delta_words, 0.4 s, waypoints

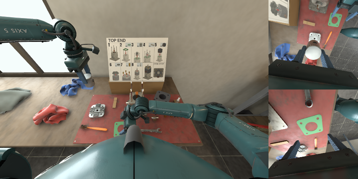R -72 513 220, -51 86 -2, 4 0 -100, 95. L -243 288 363, 1 100 1, 0 1 -100, 49. Base. Head 0 46. Camera 591, 0 72 70, 100 0 0

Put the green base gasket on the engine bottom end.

R right 14 down 4 away 2 ccw 2 tipleft 4 open 15 L right 0 close 11 B500500500
